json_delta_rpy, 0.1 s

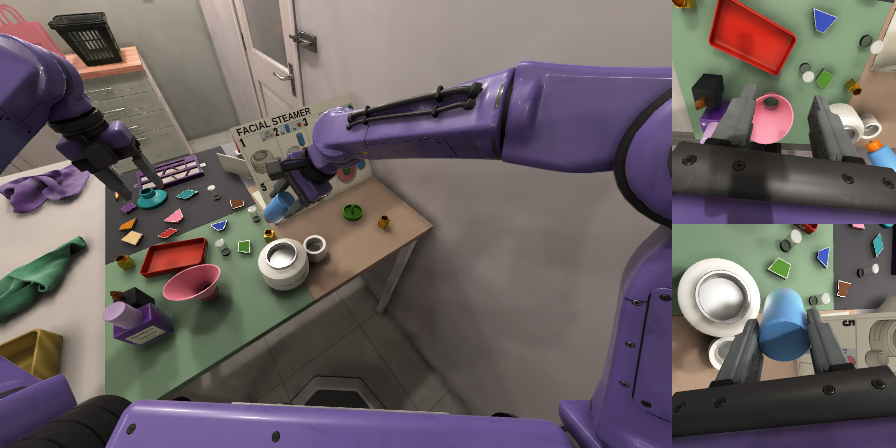R 481 134 214, 9 61 -79, 62 59 52, 45. L 480 433 250, -1 -8 -100, 54 -84 7, 52. Base. Camera 127 3 566, 64 2 -77, 4 -100 0

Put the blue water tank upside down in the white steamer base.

{"right": {"position": {"x": 0.8, "y": -5.8, "z": -2.1}, "rotation": {"roll": -4.1, "pitch": -3.7, "yaw": 8.8}, "grip": 0.43}, "left": {"position": {"x": 0.8, "y": 0.5, "z": 0.9}, "rotation": {"roll": 0.2, "pitch": 0.2, "yaw": 0.5}}}
